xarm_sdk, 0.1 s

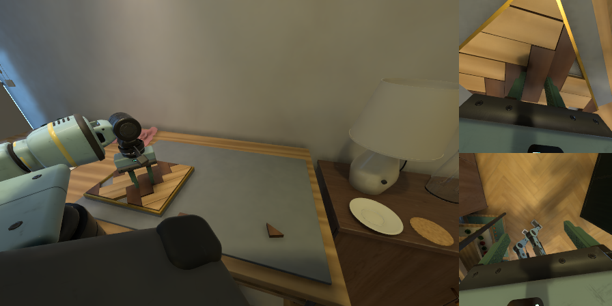R 286 -401 148, 1 -1 -100, -57 -82 0, 110. L 181 608 51, 0 0 -100, -100 9 0, 38. Base. Head 55 32. Camera 174 73 447, 49 69 -53, 82 -57 0
right.set_servo_cartesian([286.4, -401.1, 147.8, 179.9, -0.8, -34.9])
right.set_gripper_position(850)
left.set_servo_cartesian([181.1, 607.6, 51.2, 179.8, 0.1, -95.0])
left.set_gripper_position(294)
base.move(0.0, 0.0, 0.0)
head.move(55.1, 32.1)

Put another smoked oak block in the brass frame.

left.set_servo_cartesian([181.1, 607.7, 51.4, 179.8, 0.1, -95.0])
left.set_gripper_position(413)
head.move(55.0, 32.0)
